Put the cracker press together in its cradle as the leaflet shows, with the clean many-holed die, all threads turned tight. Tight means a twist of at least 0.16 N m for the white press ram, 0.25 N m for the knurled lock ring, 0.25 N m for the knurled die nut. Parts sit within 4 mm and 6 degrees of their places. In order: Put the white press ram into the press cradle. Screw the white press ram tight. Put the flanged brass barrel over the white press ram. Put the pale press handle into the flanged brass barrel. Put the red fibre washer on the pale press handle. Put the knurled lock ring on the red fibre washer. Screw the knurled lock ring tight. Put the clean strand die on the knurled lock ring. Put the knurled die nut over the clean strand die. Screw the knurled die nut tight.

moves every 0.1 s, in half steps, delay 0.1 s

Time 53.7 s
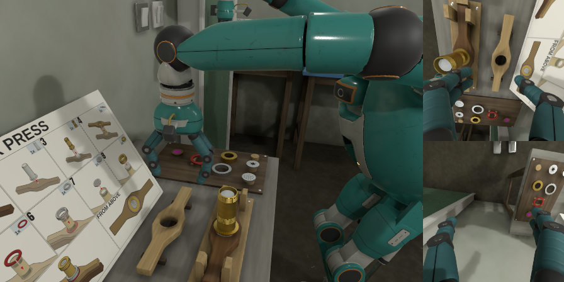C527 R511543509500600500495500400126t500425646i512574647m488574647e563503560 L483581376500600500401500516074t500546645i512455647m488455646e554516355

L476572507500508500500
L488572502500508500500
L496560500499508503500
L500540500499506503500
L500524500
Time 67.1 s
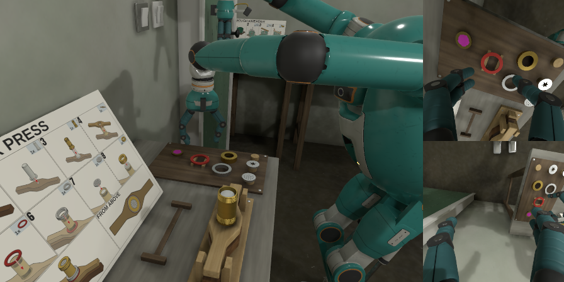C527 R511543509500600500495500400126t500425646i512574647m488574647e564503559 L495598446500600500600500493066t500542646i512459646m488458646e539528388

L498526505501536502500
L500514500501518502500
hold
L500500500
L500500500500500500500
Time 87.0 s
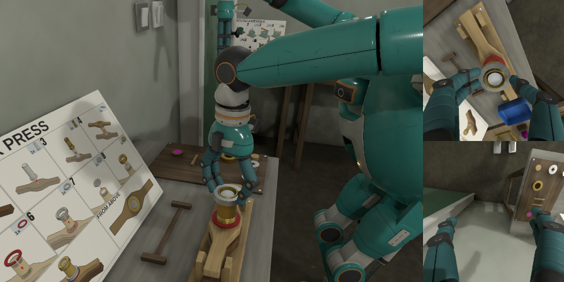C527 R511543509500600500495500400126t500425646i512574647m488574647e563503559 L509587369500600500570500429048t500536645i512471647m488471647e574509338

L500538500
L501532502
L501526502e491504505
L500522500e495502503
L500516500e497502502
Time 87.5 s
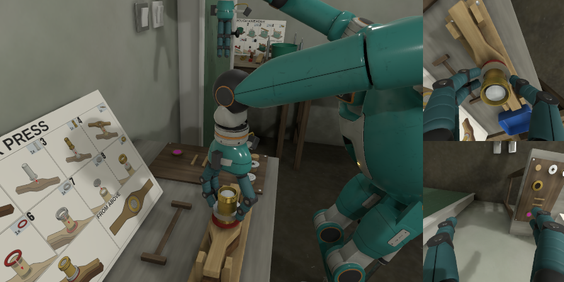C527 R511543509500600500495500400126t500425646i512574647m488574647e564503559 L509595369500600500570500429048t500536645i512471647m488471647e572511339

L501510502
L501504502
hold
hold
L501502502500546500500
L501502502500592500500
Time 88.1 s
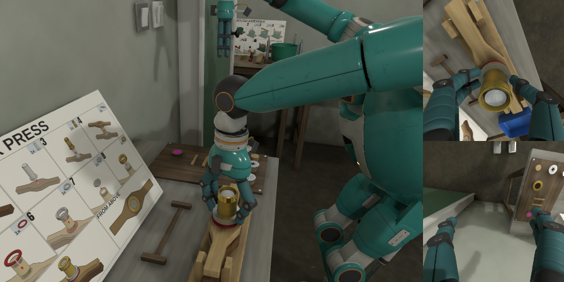C527 R511543509500600500495500400126t500425646i512574647m488574647e564503559 L509597369499600500560500420048t500536645i512471647m488471647e571511339

L500502500500608500500
L500502500500612500500
L500502500498612501500e500504500
L498502501498612501500
L497500499498610501500
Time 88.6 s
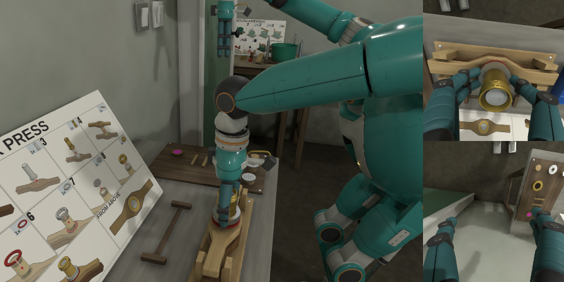C527 R511543509500600500495499400126t500425646i512574647m488574647e563503559 L509597370500600500461500408048t500536645i512471646m488471647e572513338

L497502499500610500500
L498502501500610500500e499504503
L498500501498610501500
L497502502498610501500
L497502502498610501500
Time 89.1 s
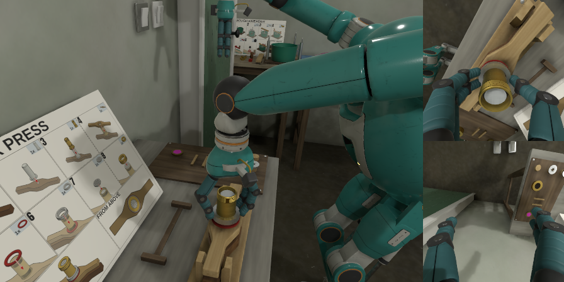C527 R511543508500600500495500400126t500425646i512574647m488574647e563503559 L509597369501600501401501486048t500536645i512471646m488471647e572515337

L497500502500610500500e497500499
L498502504500612500500
L496502505501612502500
L498500504501612502500
L498500505500610500500e498500501
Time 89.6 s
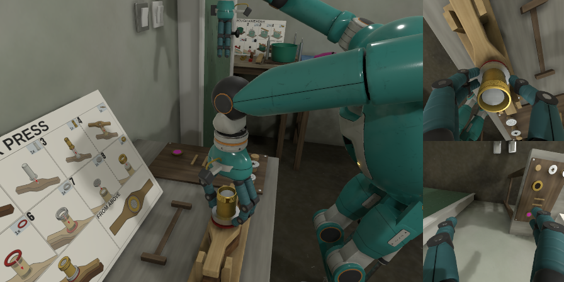C527 R511543508500600500495500400126t500425646i512574647m488574647e563503559 L509597369501600500437500578048t500535645i512469647m488470647e572516337

L498502505500610500500t500490498m500512497
L498502505501610502500
L498502505501610502500
L499502507500612500500
L499502507500612500500e498500501
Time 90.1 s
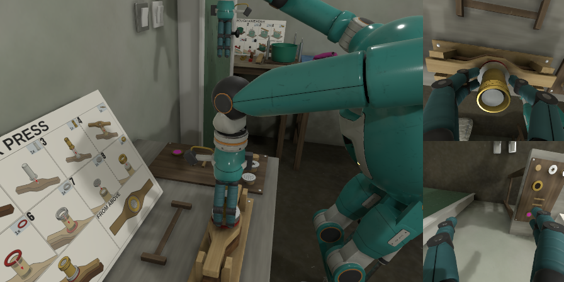C527 R511543508500600500495500400126t500425646i512574647m488574647e564503559 L509597369501600499535500594048t500534645i512469647m488469647e572517337

L501500506500612500500
L501500506500612500500
L501502506500612500500
L500502504500612500500
L500500504499610498500e498500501
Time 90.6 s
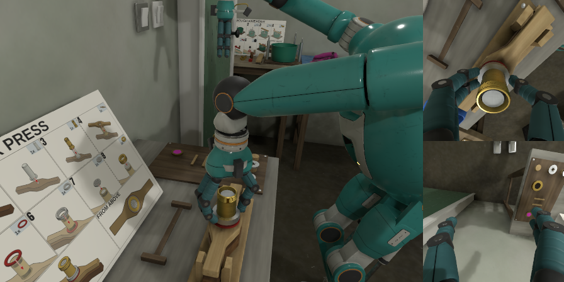C527 R511543508500600500495500400126t500425646i512574647m488574647e564503559 L509597369500600499599501517048t500535645i512469647m488469647e573518336

L500502504499602498500t500493499i500508498m500509498
L500500504500564500500t500497500i500503500m500503500
L502498503t500499500i500498500m500498500
L502498503502494499500t500501500i500497500m500497500
L502500503502474499500t500502500i500496500m500496500
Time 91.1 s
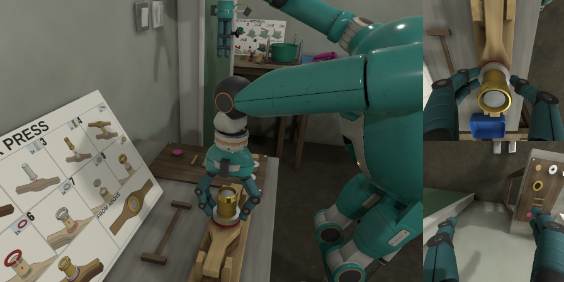C527 R511543508500600500495500400126t500425646i512574647m488574647e564503560 L509597369500600500596500471051t500537645i512468647m488468647e572518336

L501500502500438500500t500504500i500495500m500496500
L500500500500408500500t500505500i500493500m500494500e496490505
L500500500500396500500t500502500i500495500
L500498500500392500500
L500500500502392499500
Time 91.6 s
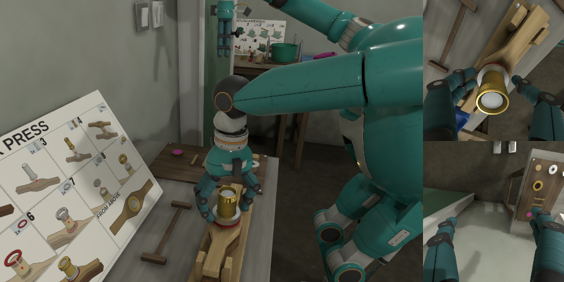C527 R511543509500600500495499400126t500425646i512574647m488574647e564503560 L509597370500600499587500549062t500541645i512462647m488462647e572517337

L499500498502392499500
L499500498500392500500
L500500500500392500500e498490504
L500500500500392500500
L498500501501392502500
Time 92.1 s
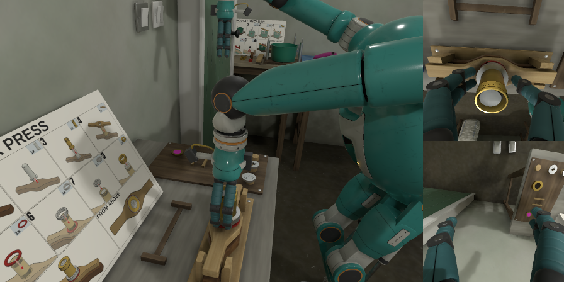C527 R511543509500600499495499400126t500425646i512574647m488574647e564503559 L509597370501600500503500600062t500541645i512461647m488461647e572516337

L500502500500392500500
L500500500502392499500
L500500500502392499500e500492500
L500500500500392500500
L500500500500394500500
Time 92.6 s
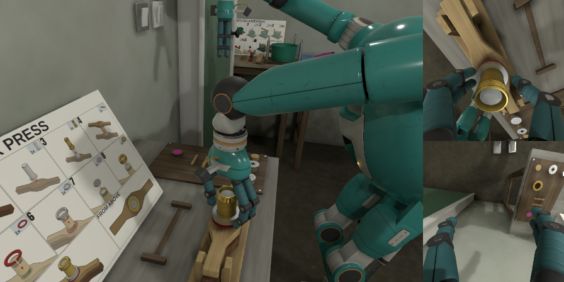C527 R511543509500600500495500400126t500425646i512574647m488574647e563503559 L509597370501600501416500555062t500541645i512461647m488461647e572515338

L500500500500394500500
L500500500500392500500e498494501
L500500500500392500500
L500500500500392500500
L502502499502392499500e498494501
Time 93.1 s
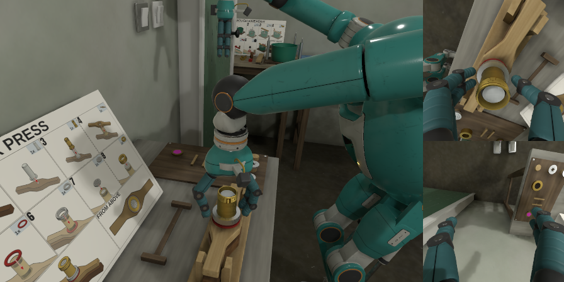C527 R511543509500600500495500400126t500425646i512574647m488574647e564503560 L509597370500600500409500458062t500541645i512461647m488461647e572515338

L500500500503392501500
L500498500500392500500
L502502499499392498500e498494504
L500500500500392500500
L500500500501392502500
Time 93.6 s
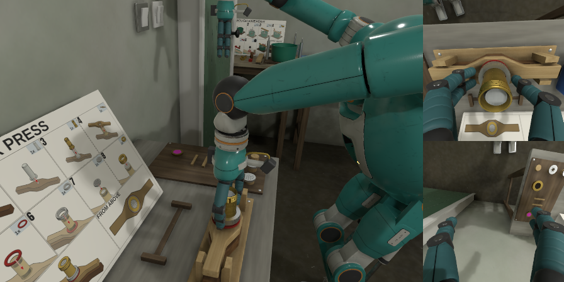C527 R511543509500600499495499400126t500425646i512574647m488574647e564502559 L509597369500600500488500401062t500541645i512461647m488461647e572513338

Re498502501 L500502500502392499500t500496500i500504500m500504500e498494504
L500498500502392499500t500495500i500505500m500505500
L500498500500398500500t500495500i500505500m500505500
L500500500500438500500t500501500i500505500m500505500
L501500502500478500500t500501500i500505500m500505500
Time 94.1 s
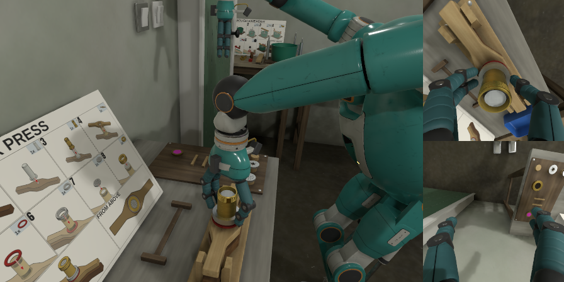C527 R511543509500600500495500400126t500425646i512574647m488574647e564502559 L509597369500600500569500427054t500537646i512466647m488466647e571512339

Li500505500m500505500
Li500505500m500505500
L500500500500508500500i500505500m500501500
L499502498500546500500t500497499i500502499m500502499
L499504498500588500500t500492499i500504499m500505499e503504498
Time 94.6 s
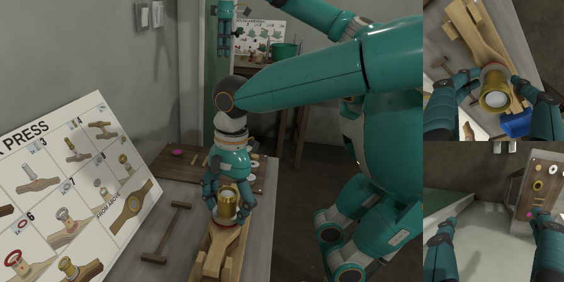C527 R511543509500600499495499400126t500425646i512574647m488574647e564502559 L509597370500600500559500419051t500539645i512471647m488470647e571512339

L499502498500606500500t500487498i500507498m500508498
L500500500500610500500i500508498
L500500500498610501500t500488498i500510498m500509498e503504498
L500502500498610501500
L498500501500610500500
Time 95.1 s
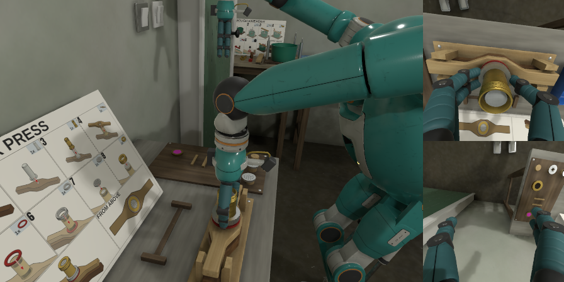C527 R511543509500600500495500400126t500425646i512574647m488574647e564503559 L509597369500600500462500408048t500536645i512471646m488471646e572513338

L498500501500610500500e499504498
L498500501498610501500
L498500501498610501500
L497500502500610500500e497502499
L497500502500610500500
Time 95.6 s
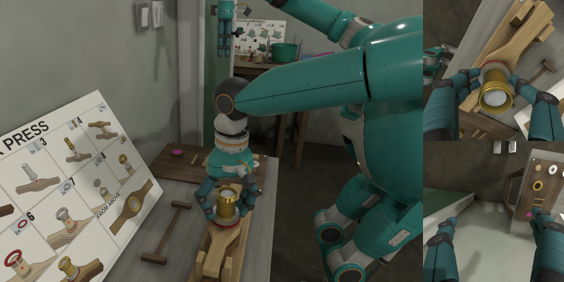C527 R511543508500600500495500400126t500425646i512574647m488574647e564503559 L509597369501600501401501486048t500536645i512471647m488471646e572515338

L498500504500610500500
L498500504501610502500
L497500506501610502500e498498501
L497500506499610503500
L497500506498612501500
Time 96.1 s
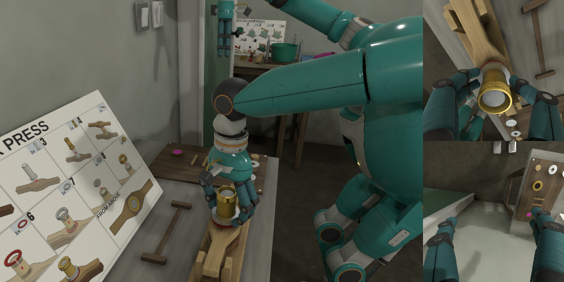C527 R511543508500600500495500400126t500425646i512574647m488574647e564502559 L509597369501600500438500578048t500535645i512470647m488470646e572516337

L498500505500610500500
L498502505502610499500
L499500507500610500500
L499500507500610500500e500500500
L501502506500610500500
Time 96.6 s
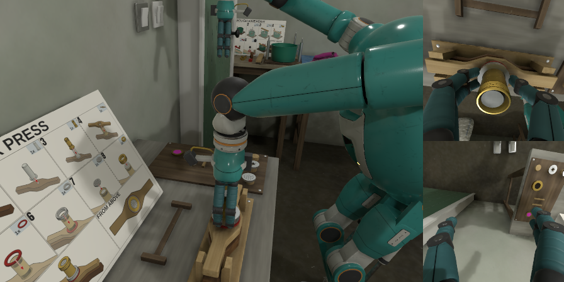C527 R511543508500600500495500400126t500425646i512574647m488574647e564502559 L509597369501600499535500594048t500535645i512469647m488469647e572517337

L501500506500612500500t500491498i500512497m500511498
L501500506502612499500
L501502506502610499500e500498500
L503500505500610500500
L503500505500612500500
